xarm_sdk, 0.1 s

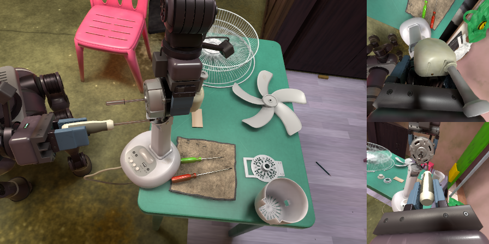R 526 323 1026, 21 98 -4, 84 -16 53, 25. L 531 517 1053, 20 -14 -97, 96 -19 22, 74. Camera 788 368 1447, -42 30 -86, 43 90 10
right.set_servo_cartesian([525.9, 322.9, 1026.1, 94.2, -58.1, 164.5])
right.set_gripper_position(226)
left.set_servo_cartesian([531.1, 517.1, 1053.5, 167.0, 5.7, 77.6])
left.set_gripper_position(672)

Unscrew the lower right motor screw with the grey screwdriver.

right.set_servo_cartesian([523.1, 323.0, 1025.8, 132.6, -86.4, 125.1])
right.set_gripper_position(0)
left.set_servo_cartesian([530.8, 515.6, 1055.5, 167.2, 6.8, 77.6])
left.set_gripper_position(588)
